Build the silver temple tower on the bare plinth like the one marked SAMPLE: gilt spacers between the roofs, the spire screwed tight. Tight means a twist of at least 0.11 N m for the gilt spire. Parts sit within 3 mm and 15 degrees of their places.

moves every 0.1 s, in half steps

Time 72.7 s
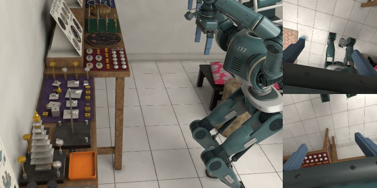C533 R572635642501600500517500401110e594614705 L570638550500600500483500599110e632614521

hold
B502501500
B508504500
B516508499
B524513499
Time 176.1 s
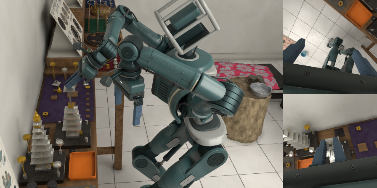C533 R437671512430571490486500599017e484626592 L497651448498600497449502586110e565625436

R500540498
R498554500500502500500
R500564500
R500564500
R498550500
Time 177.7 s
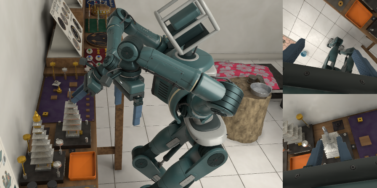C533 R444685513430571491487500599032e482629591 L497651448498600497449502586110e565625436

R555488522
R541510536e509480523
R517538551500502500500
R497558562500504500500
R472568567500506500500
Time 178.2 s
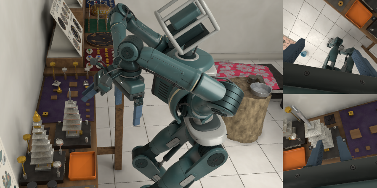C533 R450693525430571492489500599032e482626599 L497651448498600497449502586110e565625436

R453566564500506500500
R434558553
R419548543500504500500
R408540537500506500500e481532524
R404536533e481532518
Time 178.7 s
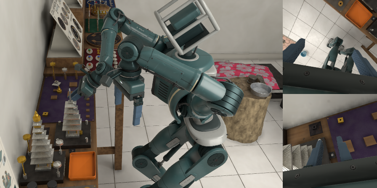C533 R430706538429571495493500600032e476635608 L497651448498600497449502586110e565625436

R405534531500504500500e482534516
R404534533500504500500
R407538531500504500500
R411544528500504500500
R428554522
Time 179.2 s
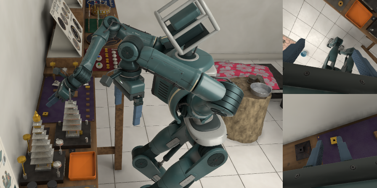C533 R406717546430571497497500600032e470646611 L497651448498600497449502586110e565625437

R447562517500502500500
R471552508e490530486
R490534501e495516489
R500514498
hold
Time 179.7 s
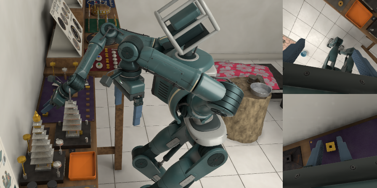C533 R400727547430571498497500600032e468653609 L497651448498600497449502586110e565625437

R500500500
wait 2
R500508500
R498518500500498500500
R498522498
R498520498e494522499
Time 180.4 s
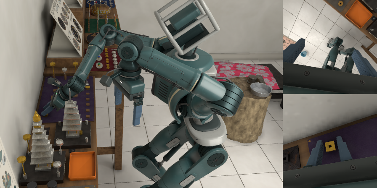C533 R400730547430571497496500600032e467655609 L497651448498600497449502586110e565625437

R500516500e495522507
Re496518512
R500502500
hold
hold
R500500500500500502468
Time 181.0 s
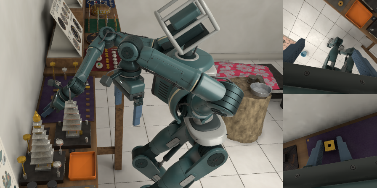C533 R400732547430571497496500600032e466659610 L497651448498600497449502586110e565625436

hold
hold
hold
R500498500
R500488500
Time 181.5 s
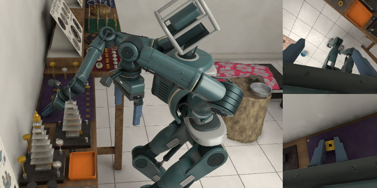C533 R400732547429570497496500600021e466659610 L497651448498600497449502586110e565625436

R502474498
R515450496500498500500
R527430492500496500500
R540414487
R549410483500496498500e521440509
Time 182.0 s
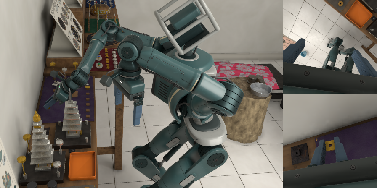C533 R404720546429570496494500600021e469650613 L497651448498600497449502586110e565625436

R553408481e523438505
R555408482500496500500e525442506
R555410482500496500500
R557412482500496500500
R557412480502496500500
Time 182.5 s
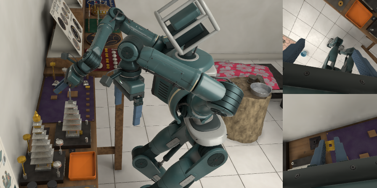C533 R418696541429570493491500600021e476635616 L497651448498600497449502586110e565625437

R555410480502496500500
R555414471500496498500
R554420461500496498500e529458478
R547436440500496500500e525464451
R538454418
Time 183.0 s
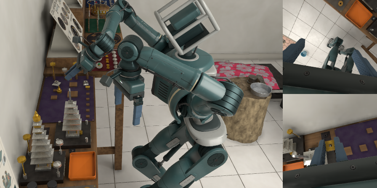C533 R434672531430571491487500599021e483624610 L497650449498600497449502586110e565625437

R523478410
R514496415
R505504438
R501504462
R500502484
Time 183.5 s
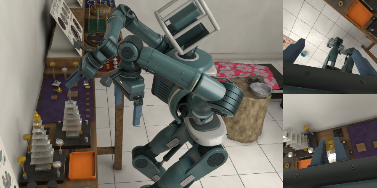C533 R437669513430571491487499599021e485625592 L497651448498600497449502586110e565625436

hold
hold
R500508500
R498516500
R498524500
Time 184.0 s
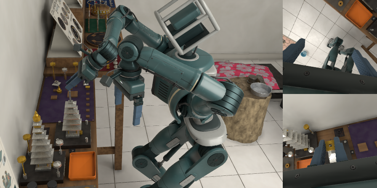C533 R437672512430570491486500599021e484626592 L497651448498600497449502586110e565625436

R500526500
R500532500
R500540500
R498550500
R498552500
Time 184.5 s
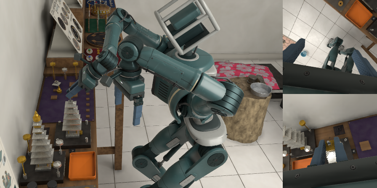C533 R437682512430570491487500599021e482629591 L497651448498600497449502586110e565625436

R498538500500498500500
R498522500
R498510500
hold
hold
hold
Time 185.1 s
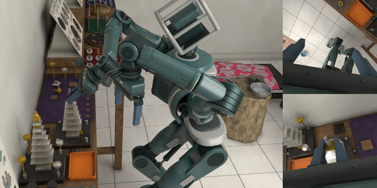C533 R437686512430571490486500599021e481631591 L497651448498600497449502586110e565625436

R498498500500500500514
R500496500
R512492502
R526488504
R541484510e515476508
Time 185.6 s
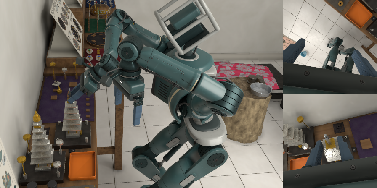C533 R440685512430571490486500599035e481630592 L497651448498600497449502586110e565625436

R550486519500502500500
R539506542500504500500
R517530565500506500493
R496548582500508500500
R487558591500510500500
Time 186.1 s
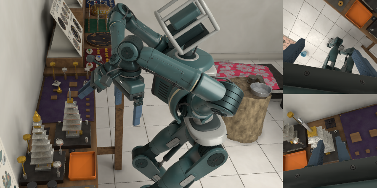C533 R447689525429570492490500599028e482626601 L497651448498600497449502586110e565625436

R480560596500510498500e487512565
R472556597500510498500e490512567
R462546598500510500500
R454540597500510500500
R446532597502510500500
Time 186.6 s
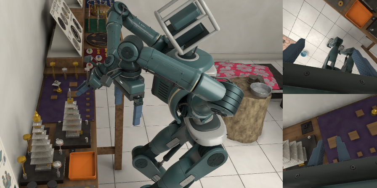C533 R439702551429571499499501600028e479631620 L497651448498600497449502586110e565625436

R440528595502510500500e502522571
R438526594500510500500e507520568
R438524594500510500500e509524566
R438524594500510500500e506540572
R438526594500510500500e506556574
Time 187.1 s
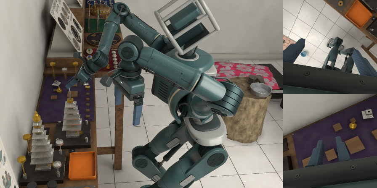C533 R422709576429571505507500600028e480639639 L497651448498600497449502586110e565625436

R438526594500510500500e508564574
R438526596502510500500
R438524594502510500500e515546553
R440526593500508500500e516548547
R445530587500508500500
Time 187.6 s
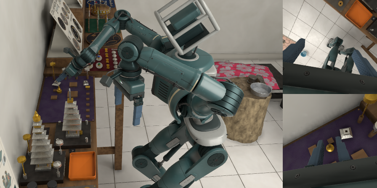C533 R406716601430571511516500599028e483653655 L497651448498600497449502586110e565625436

R453532576500508500500
R469528550
R482524526500504502500
R493514509
hold
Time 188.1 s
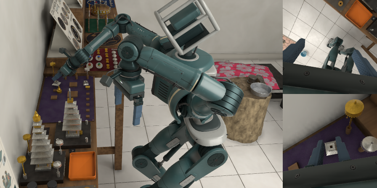C533 R398723613431571514520500598028e484658658 L497651448498600497449502586110e565625437

hold
hold
R500510500500498500500
R500518500
R500524500
R500520500500498500500
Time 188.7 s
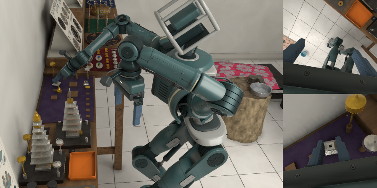C533 R398726613430571514519500598028e483660658 L497651448498600497449502586110e565625437

R500514500
R500508502
hold
hold
R500500500500500500472
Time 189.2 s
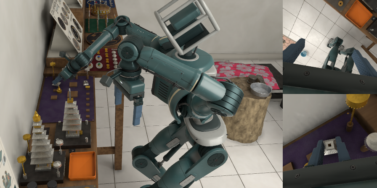C533 R398728613430571513518500598028e483661658 L497651448498600497449502586110e565625437

hold
hold
hold
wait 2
R500500500
R500490500
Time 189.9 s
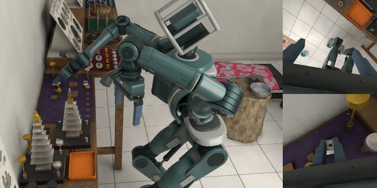C533 R398728613430571513518500598017e483661658 L497651448498600497449502586110e565625437

R503478496e502484498
R509458481500496500500
R518446460500494500500
R527438439500492500500
R531436424500492500500e493460475
